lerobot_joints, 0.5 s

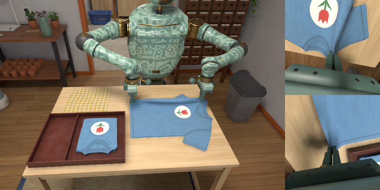R joints 108 39 -107 105 -117 90 -51, 496 -177 820, 0 0 -100, 100 0 0, 4. L joints 90 46 -83 106 116 -110 5, 497 214 822, -1 1 -100, -100 -1 1, 4. Torso joints 206. Base. Camera 1326 -186 1479, -80 6 -60, 6 100 2
{"right_j1.pos": 108.4, "right_j2.pos": 39.4, "right_j3.pos": -107.0, "right_j4.pos": 105.2, "right_j5.pos": -116.6, "right_j6.pos": 90.0, "right_j7.pos": -51.3, "right_grip.pos": 4, "left_j1.pos": 90.1, "left_j2.pos": 46.0, "left_j3.pos": -82.8, "left_j4.pos": 106.0, "left_j5.pos": 116.1, "left_j6.pos": -110.4, "left_j7.pos": 5.5, "left_grip.pos": 3, "t1.pos": 206.4, "forward.pos": 0.0, "left.pos": 0.0, "turn_left.pos": 0.0}

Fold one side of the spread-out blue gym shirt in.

{"right_j1.pos": 113.3, "right_j2.pos": 36.1, "right_j3.pos": -105.7, "right_j4.pos": 96.1, "right_j5.pos": -111.8, "right_j6.pos": 95.0, "right_j7.pos": -60.2, "right_grip.pos": 0, "left_j1.pos": 96.6, "left_j2.pos": 42.0, "left_j3.pos": -82.1, "left_j4.pos": 96.9, "left_j5.pos": 123.7, "left_j6.pos": -115.8, "left_j7.pos": 3.2, "left_grip.pos": 1, "t1.pos": 206.4, "forward.pos": 0.1, "left.pos": 0.1, "turn_left.pos": 0.0}
